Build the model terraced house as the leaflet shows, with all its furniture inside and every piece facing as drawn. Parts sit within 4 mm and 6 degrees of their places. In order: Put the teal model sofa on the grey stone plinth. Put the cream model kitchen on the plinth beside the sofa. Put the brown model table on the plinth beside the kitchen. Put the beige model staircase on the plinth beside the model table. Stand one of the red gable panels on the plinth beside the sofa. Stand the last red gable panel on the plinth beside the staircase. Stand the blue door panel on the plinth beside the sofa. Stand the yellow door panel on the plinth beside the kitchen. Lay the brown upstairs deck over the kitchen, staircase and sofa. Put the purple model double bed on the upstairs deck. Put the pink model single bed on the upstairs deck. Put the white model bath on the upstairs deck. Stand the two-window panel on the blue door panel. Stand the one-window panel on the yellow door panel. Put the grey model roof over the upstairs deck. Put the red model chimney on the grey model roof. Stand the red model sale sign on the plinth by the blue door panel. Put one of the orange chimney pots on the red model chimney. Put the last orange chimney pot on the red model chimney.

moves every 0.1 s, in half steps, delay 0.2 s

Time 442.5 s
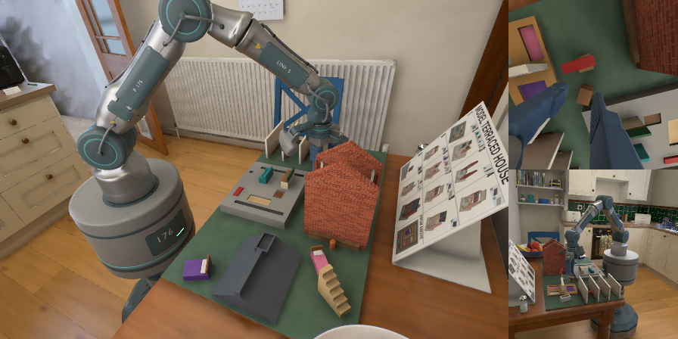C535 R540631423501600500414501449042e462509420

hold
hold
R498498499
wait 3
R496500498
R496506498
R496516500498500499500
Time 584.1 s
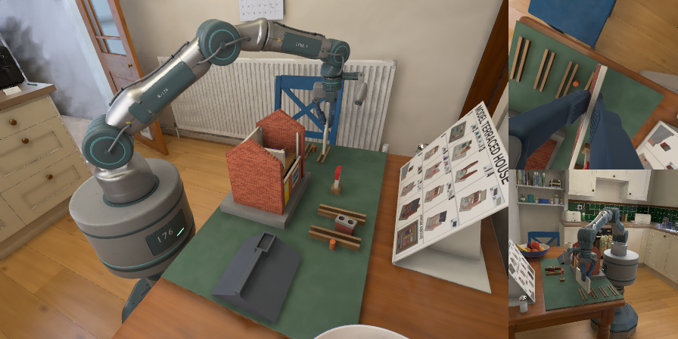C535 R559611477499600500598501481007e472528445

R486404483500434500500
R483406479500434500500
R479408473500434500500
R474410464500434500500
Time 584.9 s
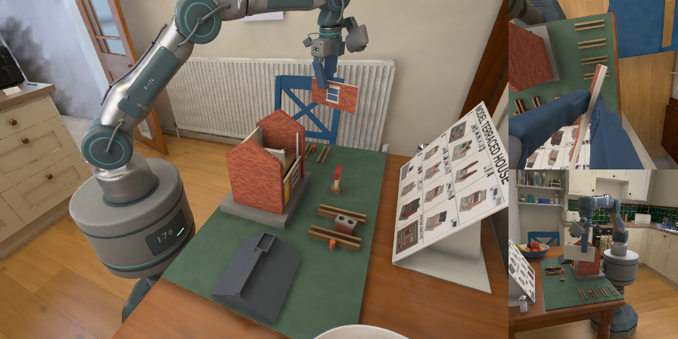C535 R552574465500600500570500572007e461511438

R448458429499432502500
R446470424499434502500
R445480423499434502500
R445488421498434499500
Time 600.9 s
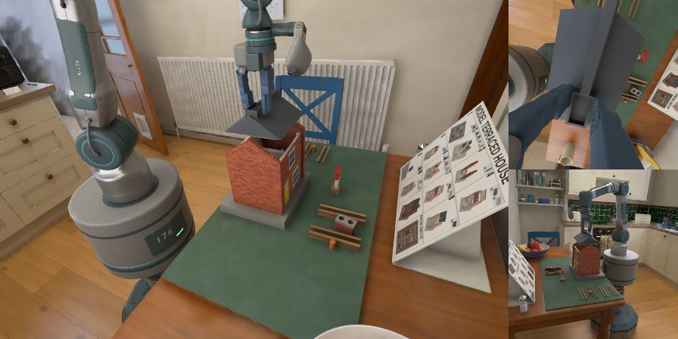C535 R500567408498600497589500455033e409481415

R499500502503500499500
R496504498505500498500
R495504498506500496500
R496504498506500496500
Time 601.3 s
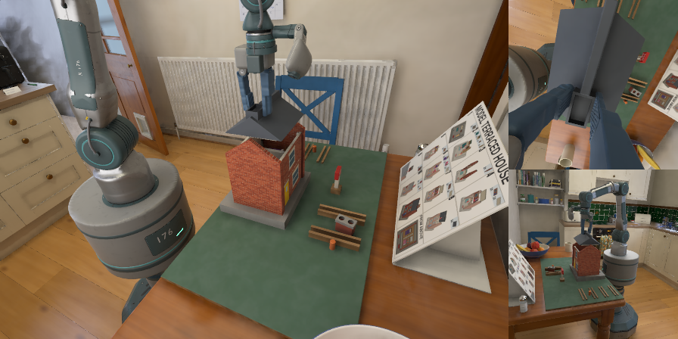C535 R501569408498600498589501455033e410481415

hold
hold
hold
hold
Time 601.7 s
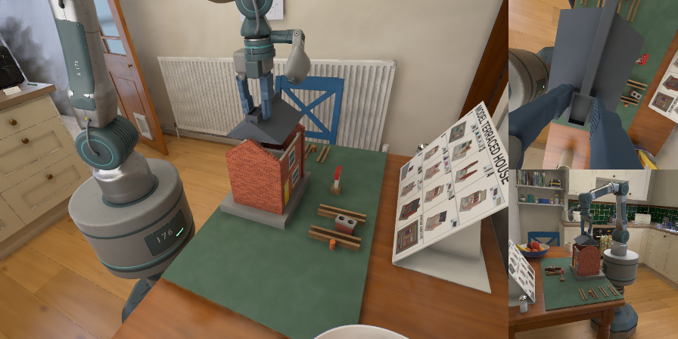C535 R500570408500600501589501455033e409481415

R496498498
R496502498
R496508498
R496512498
R496520498
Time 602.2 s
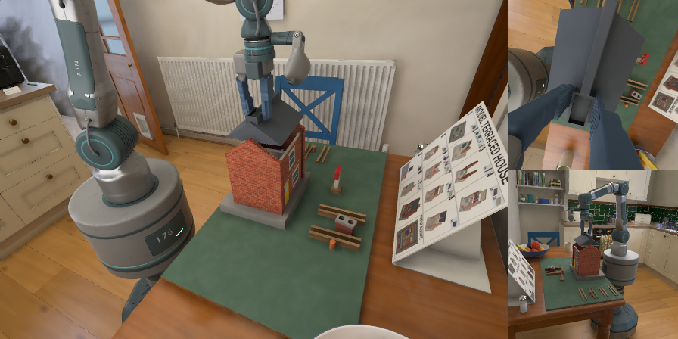C535 R500571408500600501589500455033e409481415

R497528501
R497534501
R497532501
R496526498
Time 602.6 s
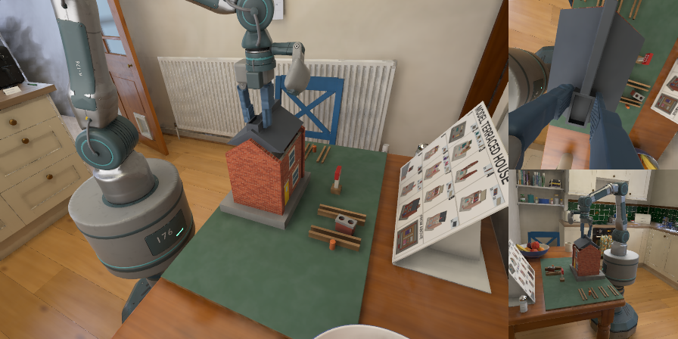C535 R500578408500600500589500455033e411481414

R496518498
R496510500
R497506501
hold
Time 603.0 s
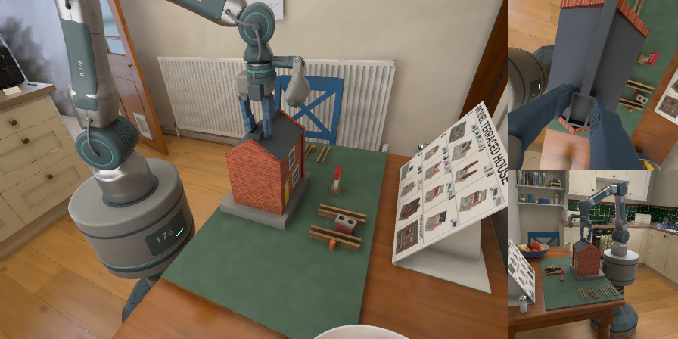C535 R500583408500600501589500455033e413482414

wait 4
R498500499500500500515
R498500499500500500508
hold
R496500500
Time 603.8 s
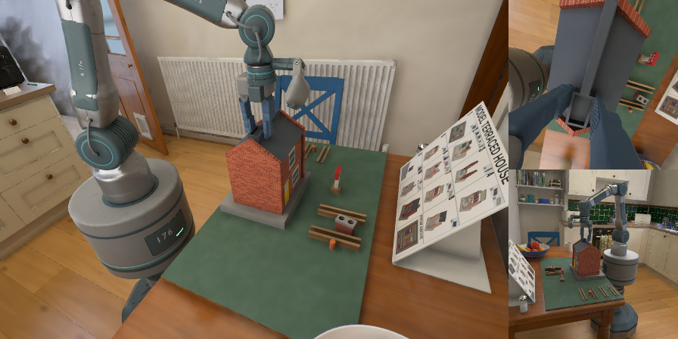C535 R500583408500600501589501455033e413482414

R496492500
R498480499
R502464496
R507450494500498500500
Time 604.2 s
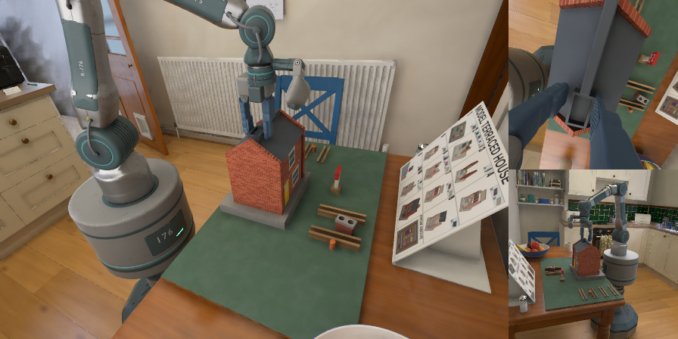C535 R500583408499600501589501455041e413482414

R525454483500490500500
R551476468500478500500
R570496455500468500500
R576502453500464500500
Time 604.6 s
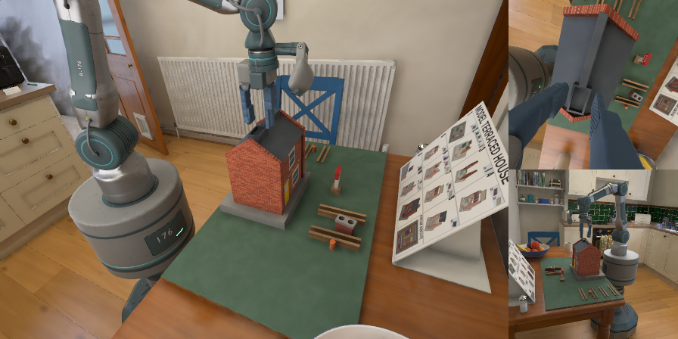C535 R504574405500600501592501460041e416483413

R570502455500462500500
R570504457499462497500
R570512455499462497500
R568522456499462497500
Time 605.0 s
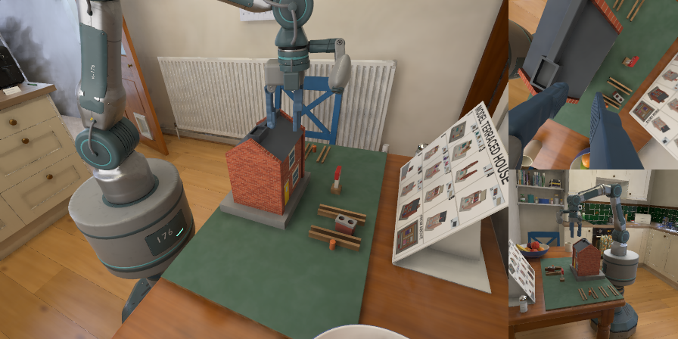C535 R521575396498600501599502486041e432488409

R564534459499462497500
R558542462499462497500
R552554466500464500500
R546562470500464500500
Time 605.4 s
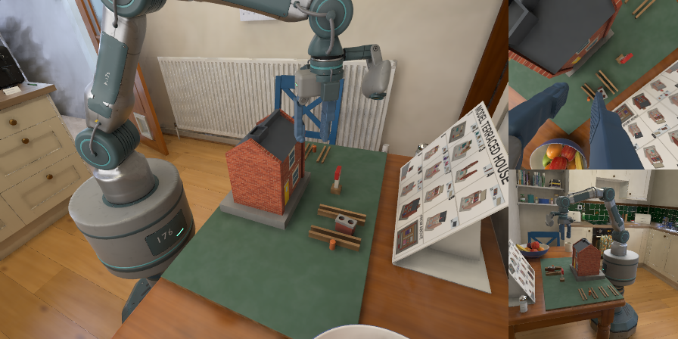C535 R536581387499600501599501514041e447497404

R540570474499462497500
R531572479499462497500
R524576485499462497500
R518580488499462497500
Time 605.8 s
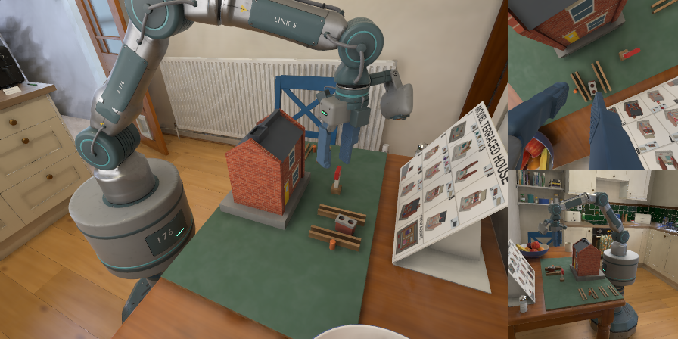C535 R546595381498600500591502541041e458507401

R513582490501464498500
R510582493500464500500
R506576496498468499500
R501568498499474497500
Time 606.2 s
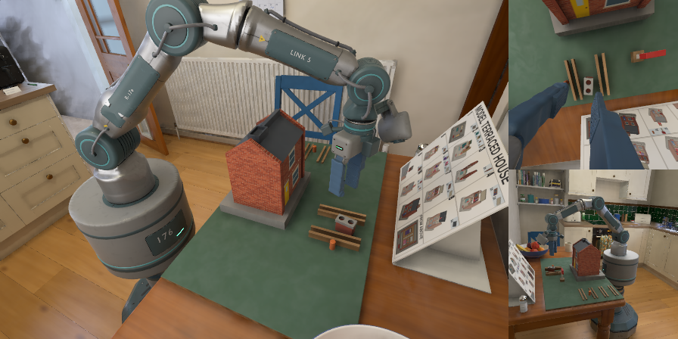C535 R550613379498600500577501564041e465515399

R499552497501482498500
R498540499500490500500
R498524499
R497514501501498498500
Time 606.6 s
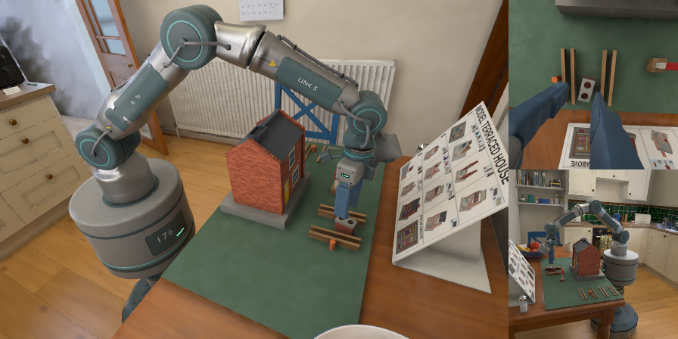C535 R551627378498600500564501577041e469520398

hold
hold
hold
hold
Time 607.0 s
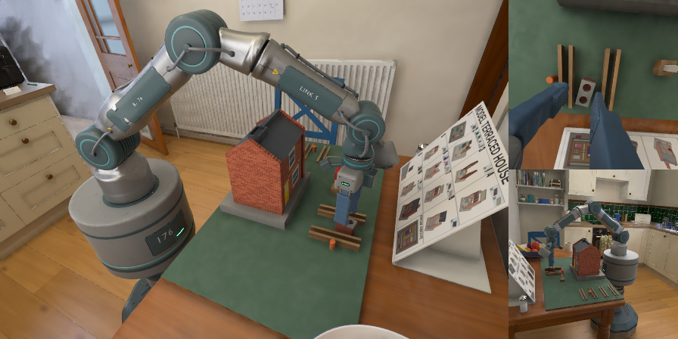C535 R551630378499600500563501578041e470520398

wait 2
R496502498
R496508498498500499500
R496516498
R498522499
R496528498
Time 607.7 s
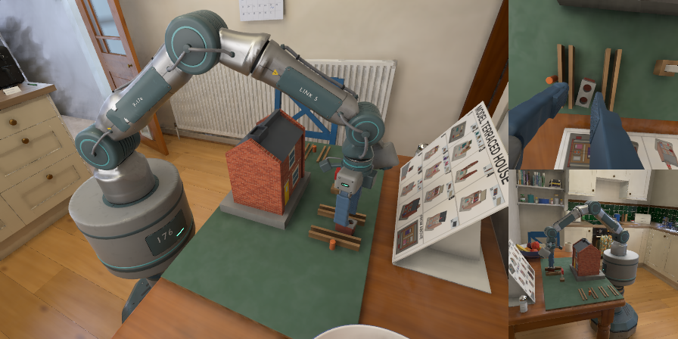C535 R551631378499600499563501578041e470521398

R497526497
R496520498
R496510498
hold
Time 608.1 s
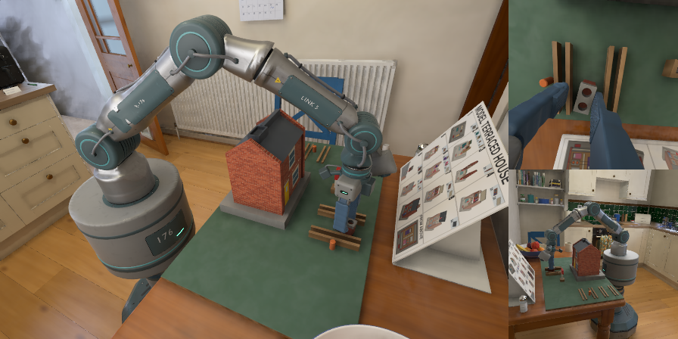C535 R551637378499600499563501578041e472524397

R496498498
R498498499500500500476
hold
hold
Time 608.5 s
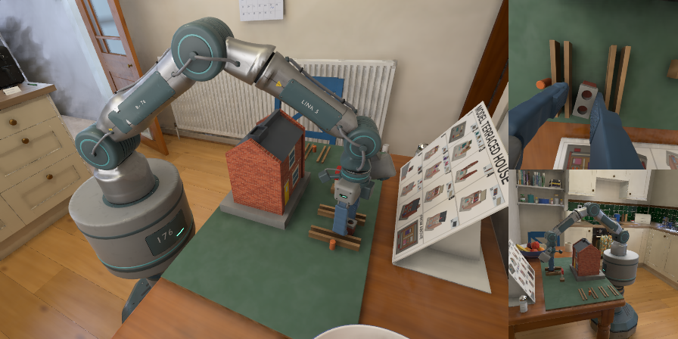C535 R550639378499600499563501578041e472524397

hold
hold
hold
R496486500
R496472500
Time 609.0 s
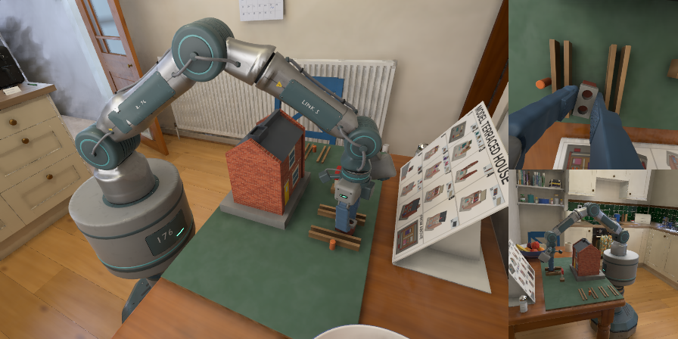C535 R551639377499600499563501578025e472524397

R497448501500506500500
R497428501500514500500
R495412502500524500500
R490404502500532500500
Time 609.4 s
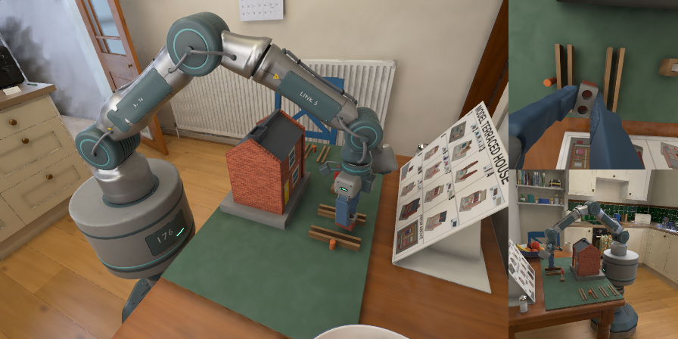C535 R550629378499600499567501575025e469520398

R489400504500536500500
R487402505502538501500
R483404508502538501500
R478404510500536500500
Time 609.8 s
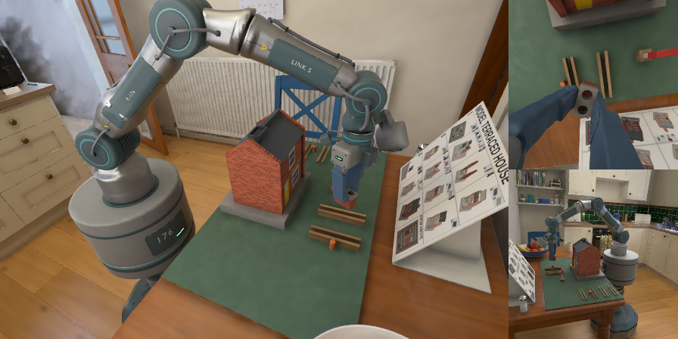C535 R549609378499600500583501555025e462511399

R472406514500536500500
R466408518500536500500
R458414521502536501500
R450418524502536501500
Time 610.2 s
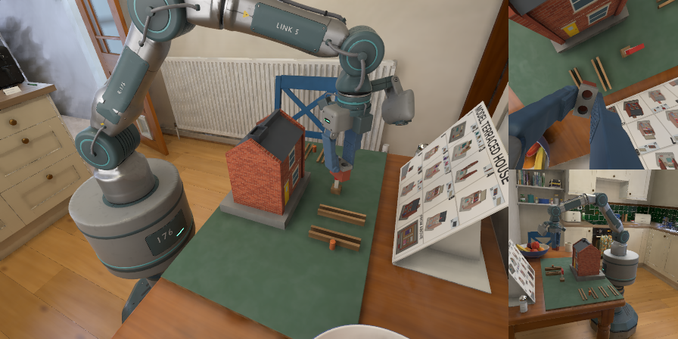C535 R543590381499600500595501530025e453503402

R441426529501536503500
R434434534499536502500
R426448539499538502500
R420462541500538500500
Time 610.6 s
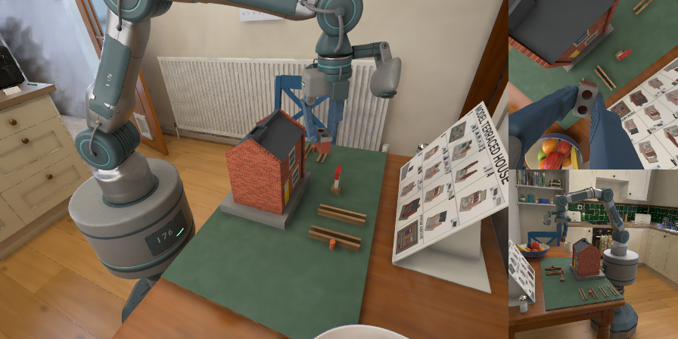C535 R532574387499600500600501504025e441493406

R417476544502536501500
R415486543502536501500
R416492541501534503500
R420496541501532503500
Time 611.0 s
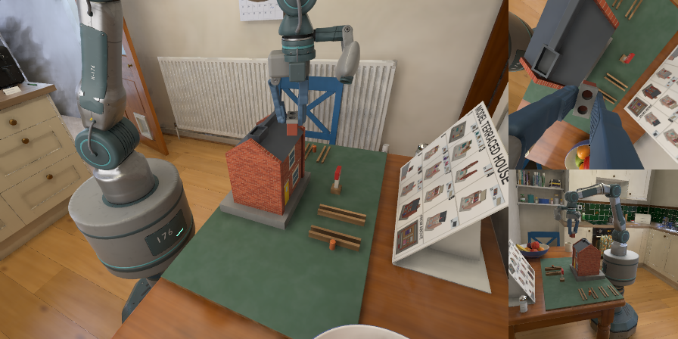C535 R515569396500600500597500476025e423485411

R432498535501526503500
R446498528502518501500
R462502521500510500500
R475506511
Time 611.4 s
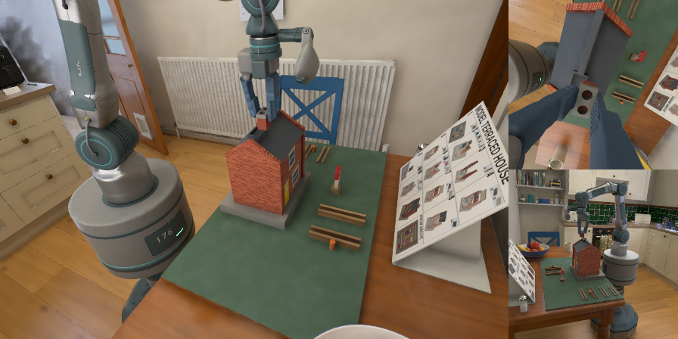C535 R501569404499600501591501458025e410481414

R487508505501502503500
R495506502
R498502499500500500500
hold
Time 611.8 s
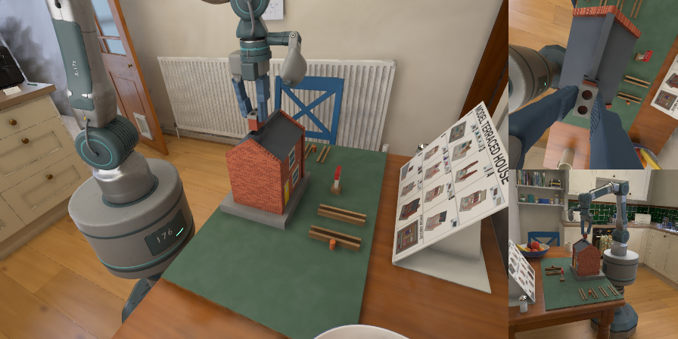C535 R498571405498600501589502455025e408481414

hold
hold
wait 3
R498500499499500497500
R498502499497500497500
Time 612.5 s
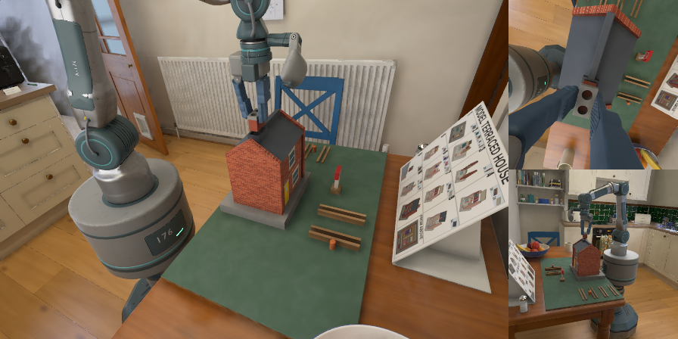C535 R498571405499600501590501456025e408480414

R496504498
R496504500
R498504499
R498506499
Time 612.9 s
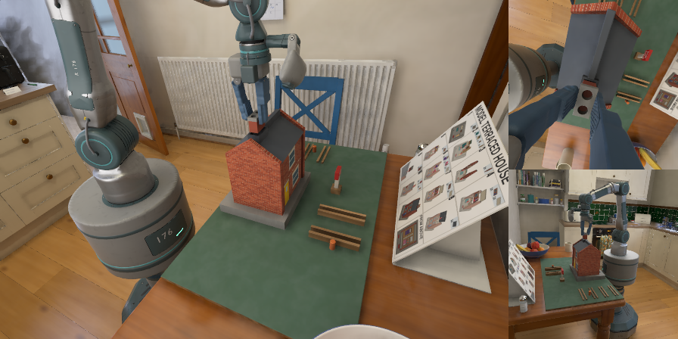C535 R498572405500600499590499456025e407480414

R498510499
R497510501
R496508500
R496506500
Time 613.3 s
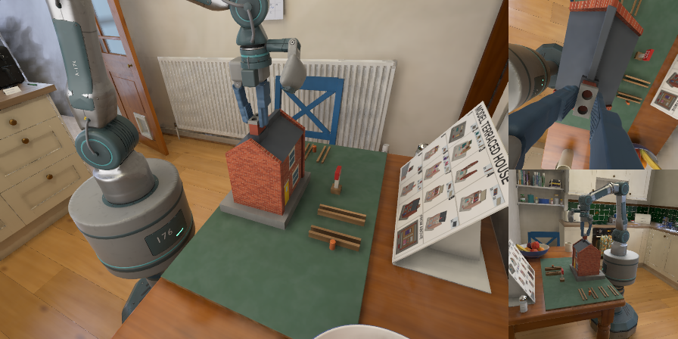C535 R498574405500600499590499456025e408481414

hold
hold
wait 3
R498500499501502498515
R498500499501502498509
